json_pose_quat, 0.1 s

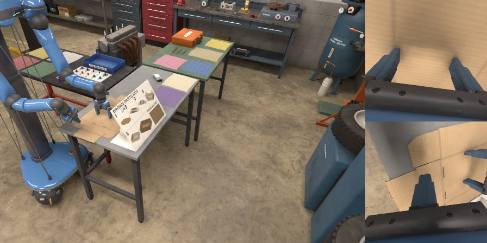R 499 -27 77, -2 47 -88, -4 88 47, 0. L 546 165 15, 0 0 -100, 100 4 0, 94. Base. Camera 1580 -881 1093, -29 72 -62, 91 42 6
{"right": {"position": [0.499, -0.027, 0.077], "rotation": [0.004, 0.019, -0.970, -0.242], "gripper": 0.000}, "left": {"position": [0.546, 0.165, 0.015], "rotation": [0.001, -0.692, -0.721, -0.001], "gripper": 0.094}, "base": [0.000, 0.000, 0.000]}

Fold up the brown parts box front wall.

{"left": {"position": [0.530, 0.154, 0.013], "rotation": [0.001, -0.692, -0.722, 0.000]}}
